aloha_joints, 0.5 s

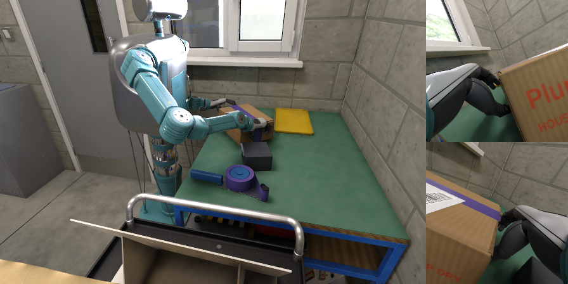R joints 58 40 -80 98 -145 21 -129, 523 -52 886, 11 46 -88, 83 45 34, 55, tips 14 12 124, 21 82 126, 4 82 125. L joints -16 26 -43 127 -75 -69 103, 361 188 887, 71 1 -70, -60 -51 -61, 55, tips 15 -12 125, 22 -83 126, 4 -82 125. Torso joints 334. Base. Camera 516 -1061 1409, -18 85 -49, 98 20 -3
[-0.287, 0.455, -0.750, 2.222, -1.300, -1.206, 1.804, 0.57, 0.015, -0.012, 0.125, 0.022, -0.083, 0.126, 0.004, -0.082, 0.125, 1.021, 0.706, -1.400, 1.702, -2.532, 0.370, -2.252, 0.57, 0.014, 0.012, 0.124, 0.021, 0.082, 0.126, 0.004, 0.082, 0.125, 0.334, 0.000, 0.000, 0.000]

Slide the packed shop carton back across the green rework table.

[-0.235, 0.479, -0.718, 2.244, -1.211, -1.154, 1.760, 0.43, 0.015, -0.020, 0.124, 0.021, -0.076, 0.125, 0.004, -0.079, 0.125, 1.027, 0.681, -1.371, 1.710, -2.533, 0.412, -2.221, 0.60, 0.028, 0.011, 0.124, 0.026, 0.084, 0.126, 0.004, 0.082, 0.125, 0.334, 0.000, 0.000, 0.000]
